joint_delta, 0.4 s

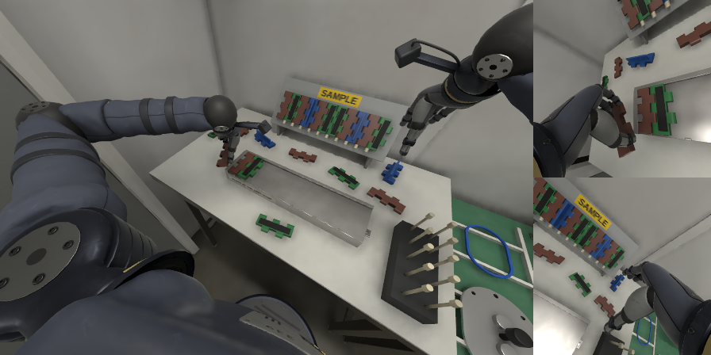R joints 92 27 -65 100 -120 101 -117, 569 -81 273, 0 0 -100, 100 0 0, 96, tips 15 -12 123, 21 106 124, 4 106 125, -13 107 122, -28 104 102. L joints 92 73 -93 127 54 -91 76, 465 354 119, -10 14 -99, -90 -43 3, 41, tips 15 -8 125, 15 -83 125, 6 -45 63, -10 -43 56, -22 -42 51. Torso joints 677. Base. Head 29 50. Camera 118 37 524, 57 31 -76, 48 -88 0

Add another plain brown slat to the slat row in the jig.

R503499502497502502499500 L499383487512513585423485t501481499i502519498m500500500r500500500l500500500 T497 B500500500
